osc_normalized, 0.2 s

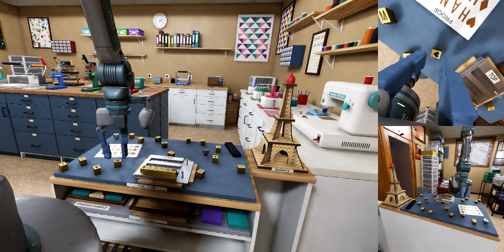R 456 147 64, 0 0 -100, 66 -75 0, 30. Base. Camera 11 -259 340, 89 35 -30, 38 -92 3

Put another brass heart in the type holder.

[-0.005, 0.004, -0.031, 0.000, 0.000, 0.000, 0.32, 0.000, 0.000, 0.000]
